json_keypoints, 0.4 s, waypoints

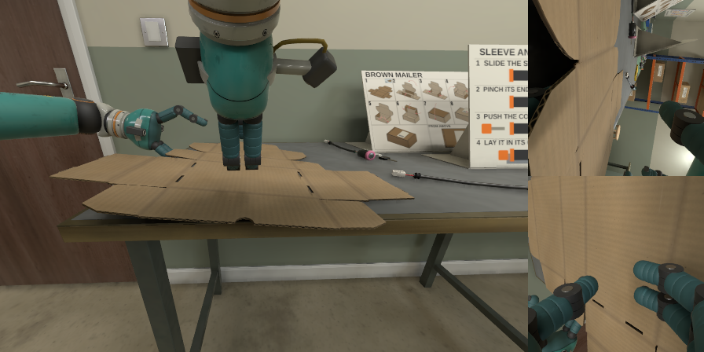R 454 6 895, 70 3 -71, -71 -3 -70, 28, tips 0 -23 146, 12 22 147, -12 22 146. L 642 118 869, 4 -97 -23, 0 -23 97, 70, tips 0 44 145, 12 -43 147, -12 -43 147. Base. Head -4 20. Camera 188 -6 943, 94 -6 -34, -7 -100 0
{"right": {"points": [369.6, 3.1, 981.0, 470.8, 7.0, 912.2, 436.5, 5.8, 878.5], "thumb": [0.0, -23.2, 145.5], "index": [11.5, 21.9, 146.8], "middle": [-11.5, 22.1, 146.5]}, "left": {"points": [637.1, 234.8, 897.5, 641.7, 107.7, 913.1, 641.3, 128.8, 825.6], "thumb": [0.0, 44.0, 145.5], "index": [11.5, -43.0, 146.8], "middle": [-11.5, -43.2, 146.7]}, "base": [0.0, 0.0, 0.000], "head": [-0.068, 0.350]}

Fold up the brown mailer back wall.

{"right": {"points": [406.6, -8.3, 930.5, 515.6, -3.3, 877.8, 497.1, -4.0, 850.1], "thumb": [0.0, -15.2, 145.5], "index": [11.5, 14.1, 146.8], "middle": [-11.5, 14.3, 146.5]}, "left": {"points": [636.9, 234.7, 896.4, 641.5, 107.6, 911.9, 641.0, 128.8, 824.3], "thumb": [0.0, 44.9, 145.7], "index": [11.5, -43.4, 146.5], "middle": [-11.5, -43.4, 146.5]}, "base": [0.1, -0.2, 0.000]}
